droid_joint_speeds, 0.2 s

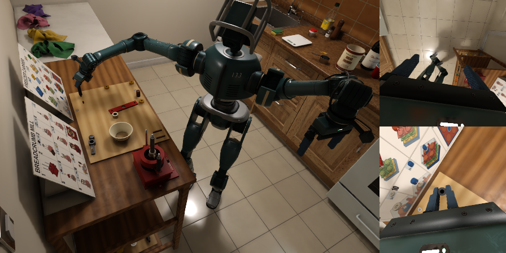R joints 119 101 -122 82 -124 72 68, 319 -751 99, 10 -51 -85, -98 -19 0, 17. L joints 150 49 -130 65 -62 114 -125, 438 432 433, 0 1 -100, 72 -69 0, 110. Torso joints 406. Base. Camera 1095 266 989, -66 -27 -71, -47 88 10

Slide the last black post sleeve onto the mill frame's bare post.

[0.28, 0.07, 0.35, 0.29, -0.09, 0.61, -0.22, 1.00, 0.00, 0.01, 0.00, 0.02, 0.00, -0.01, 0.01, 0.00, 0.005, 0.000, 0.000, 0.00]
